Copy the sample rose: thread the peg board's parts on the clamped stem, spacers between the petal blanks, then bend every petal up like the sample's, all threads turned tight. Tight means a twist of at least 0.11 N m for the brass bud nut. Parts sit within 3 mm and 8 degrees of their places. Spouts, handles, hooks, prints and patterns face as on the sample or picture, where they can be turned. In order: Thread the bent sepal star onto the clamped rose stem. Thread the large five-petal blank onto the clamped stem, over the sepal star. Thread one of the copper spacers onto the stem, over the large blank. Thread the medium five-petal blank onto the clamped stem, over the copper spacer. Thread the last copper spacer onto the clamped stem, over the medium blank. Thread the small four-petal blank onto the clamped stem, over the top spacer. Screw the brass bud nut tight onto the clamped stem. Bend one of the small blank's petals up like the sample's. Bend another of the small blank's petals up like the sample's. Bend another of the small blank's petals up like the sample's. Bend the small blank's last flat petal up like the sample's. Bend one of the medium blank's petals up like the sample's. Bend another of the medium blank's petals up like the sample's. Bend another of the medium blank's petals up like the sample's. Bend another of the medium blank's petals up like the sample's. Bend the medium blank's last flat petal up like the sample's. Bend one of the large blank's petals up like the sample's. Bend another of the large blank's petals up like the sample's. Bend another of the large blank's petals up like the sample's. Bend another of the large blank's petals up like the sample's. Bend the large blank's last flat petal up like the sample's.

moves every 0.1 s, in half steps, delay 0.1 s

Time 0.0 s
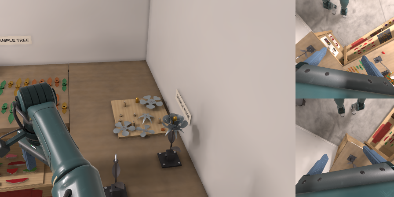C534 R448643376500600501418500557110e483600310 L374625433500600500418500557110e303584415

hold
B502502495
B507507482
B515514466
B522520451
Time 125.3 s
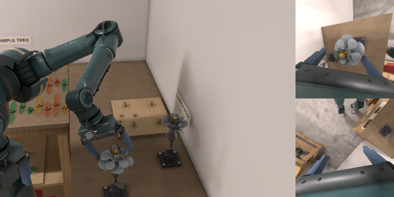C534 R430643359500600500547500588110e368600317 L480677433546589496412546510110e469608507

L511490498
L513480498
L516468499e492484506
L520466501e490482507
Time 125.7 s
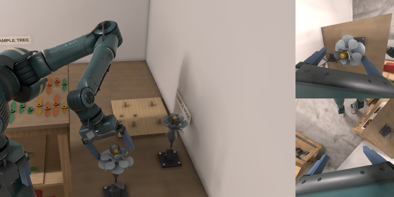C534 R429643359501600500547500588110e368600317 L481675433545589495411545510110e469608507

L523468501
L524476500
L524482500
hold
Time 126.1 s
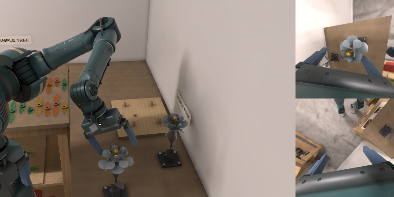C534 R429643359501600500547500588110e368600317 L483670433544590495411545510110e467605508

hold
hold
L501500502501498497500
L492502503501490497500
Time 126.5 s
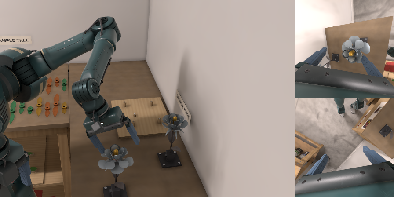C534 R429643359501600500547500588110e368600317 L484669432545589495411545510110e467605509

L487506502501466497500
L486510497501440497500
L491512494500422500500e511482420
L494512495500416500500e507486422
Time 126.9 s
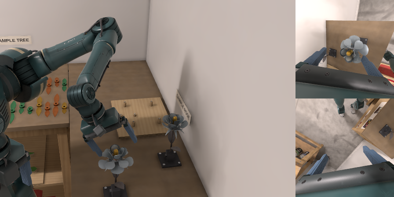C534 R430643360501600500547500588110e368600317 L482670433546589507412546488110e469603501

L495512496500414500500e506494428
L492514496500414500500
L492514496499418498500
L496516498499428498500
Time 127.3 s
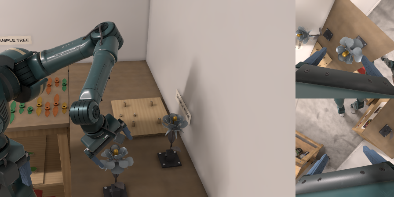C534 R430643359501600500547500588110e368600317 L481673432532589533437546438110e470602485

L501518504500456500500
L502516511500484500500
L501508509
L501502504500500500500
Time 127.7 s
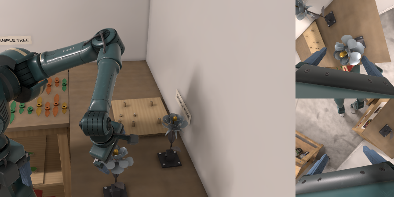C534 R430643359500600500547500588110e368600317 L481676432519589543463547420110e471605481

L503496505
L504490509
L505482511
L506472515500500500500
